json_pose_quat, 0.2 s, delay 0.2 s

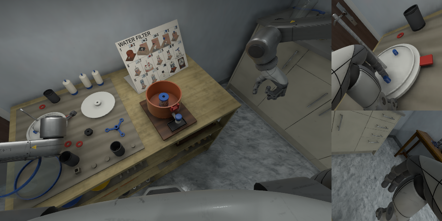R 490 -465 205, 0 0 -100, -51 -86 0, 42, tips 14 22 134, 26 79 135, 7 80 135, -11 44 71. L 490 500 32, 9 19 -98, -44 -87 -21, 28, tips 14 -20 134, 16 -80 135, 7 -47 79, -11 -44 70. Base. Head -6 56. Camera 126 -7 671, 56 -6 -83, -10 -100 0
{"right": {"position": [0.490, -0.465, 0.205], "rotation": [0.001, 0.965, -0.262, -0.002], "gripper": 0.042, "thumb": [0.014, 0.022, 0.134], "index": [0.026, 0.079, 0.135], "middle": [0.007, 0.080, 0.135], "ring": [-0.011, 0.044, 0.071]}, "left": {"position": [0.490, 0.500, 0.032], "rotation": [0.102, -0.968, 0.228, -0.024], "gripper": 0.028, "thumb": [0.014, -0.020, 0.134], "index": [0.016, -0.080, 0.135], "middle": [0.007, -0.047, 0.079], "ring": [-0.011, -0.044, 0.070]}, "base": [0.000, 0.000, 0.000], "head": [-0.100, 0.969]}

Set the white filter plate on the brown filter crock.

{"right": {"position": [0.490, -0.464, 0.205], "thumb": [0.014, 0.021, 0.134], "middle": [0.006, 0.080, 0.135]}, "left": {"position": [0.491, 0.500, 0.036], "rotation": [0.102, -0.968, 0.228, -0.023], "gripper": 0.012, "thumb": [0.015, -0.041, 0.130], "index": [0.019, -0.060, 0.131], "middle": [0.007, -0.047, 0.073], "ring": [-0.011, -0.043, 0.065]}, "head": [-0.100, 0.967]}
